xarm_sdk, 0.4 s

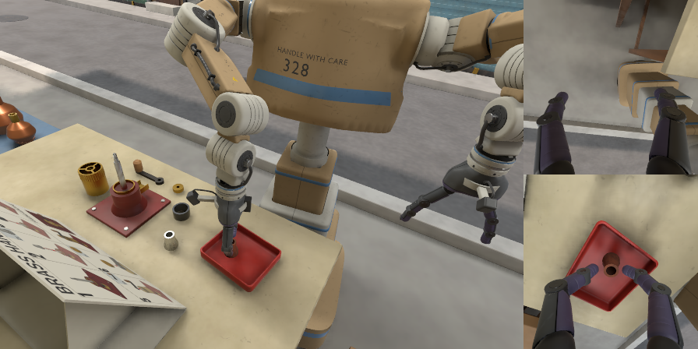R 453 -84 845, 0 0 -100, -97 -26 0, 35, tips 0 -26 146, 0 25 147. L 338 331 955, 0 0 -100, 0 -100 0, 126, tips 0 75 146, 0 -74 147. Base. Camera 842 93 1368, -76 -23 -61, -33 94 6
right.set_servo_cartesian([452.6, -83.6, 845.3, -179.8, 0.0, -74.9])
right.set_gripper_position(236)
right.move_thumb(0.0, -26.5, 145.7)
right.move_index(0.0, 25.1, 146.6)
left.set_servo_cartesian([338.0, 330.8, 954.9, 179.9, 0.1, 0.0])
left.set_gripper_position(850)
left.move_thumb(0.0, 74.5, 146.0)
left.move_index(0.0, -74.0, 146.6)
base.move(0.0, 0.0, 0.0)

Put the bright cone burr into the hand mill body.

right.set_servo_cartesian([455.8, -98.3, 877.3, -179.8, 0.1, -75.0])
right.set_gripper_position(294)
right.move_thumb(0.0, -30.9, 145.5)
right.move_index(0.0, 30.3, 146.5)
left.set_servo_cartesian([337.9, 330.8, 954.9, 179.9, 0.1, 0.0])
base.move(0.0, 0.1, 0.0)
